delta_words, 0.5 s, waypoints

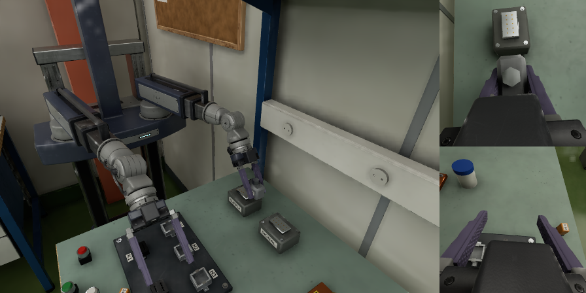R -107 491 333, 45 56 -70, -84 0 -54, 80. L 115 551 639, 31 81 -49, -84 0 -54, 37. Camera 653, 0 51 86, 100 1 0

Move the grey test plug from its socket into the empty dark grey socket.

R right 0 tipaway 0 L right 60 near 93 tipaway 0 close 10
